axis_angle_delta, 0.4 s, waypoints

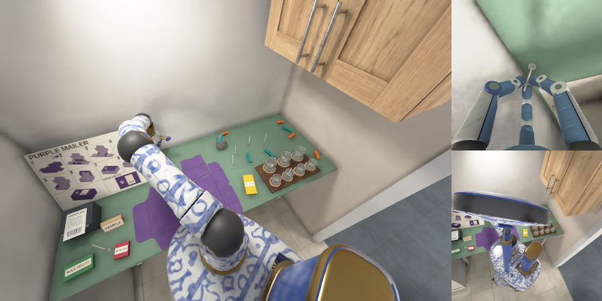R 698 -202 849, 22 -13 -97, 0 99 -13, 7, tips 0 -12 147, 11 6 147, -9 6 147. Base. Head -54 50. Camera -14 89 1592, 38 -52 -77, -81 -59 0

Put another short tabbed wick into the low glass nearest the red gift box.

position: 0.0 -0.1 0.0; gripper: 0.0; thumb: 0.0 0.5 0.0; index: -0.4 -0.3 -0.1; middle: 0.3 -0.2 -0.1
base: 0.0 -0.1 0.0
